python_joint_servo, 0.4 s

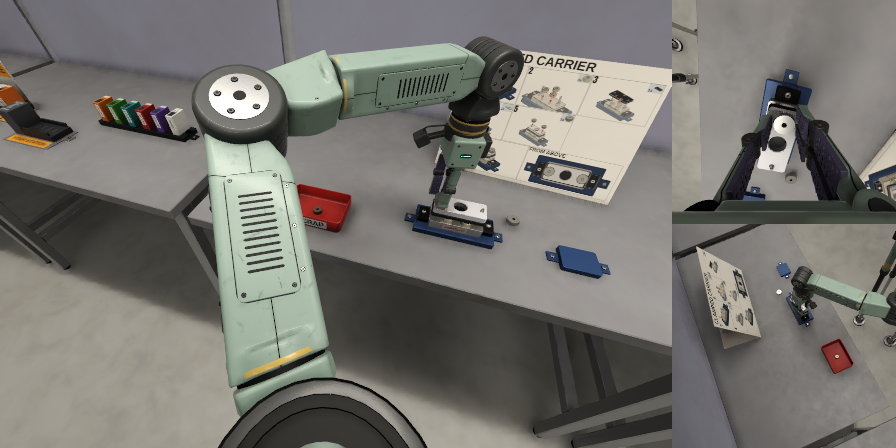R joints -17 113 90 93 67 89 -154, 673 -279 92, 0 0 -100, 98 -20 0, 31. Torso joints 619. Camera 235 -8 498, 68 -7 -73, -11 -99 0
arm.servo_j([-0.292, 1.979, 1.571, 1.618, 1.164, 1.555, -2.694])
arm.gripper.move(0.031)
torso.move(0.619)

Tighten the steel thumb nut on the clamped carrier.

arm.servo_j([-0.291, 1.991, 1.581, 1.617, 1.152, 1.546, -2.793])
arm.gripper.move(0.000)
